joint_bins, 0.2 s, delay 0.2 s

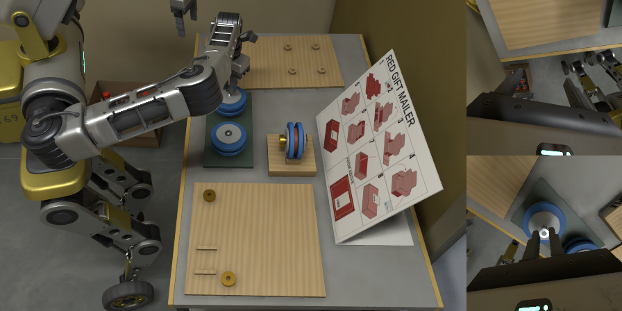R joints 101 2 -105 72 -74 79 28, 468 45 107, 0 0 -100, 64 -77 0, 19. L joints 104 70 -99 111 -84 92 5, 400 322 141, 0 0 -100, -58 -82 0, 83. Torso joints 416. Base. Camera 269 -777 909, 15 58 -80, 97 -25 0

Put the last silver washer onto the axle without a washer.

125 128 129 127 125 128 106 30 128 128 128 128 128 128 128 192 128 128 128 128
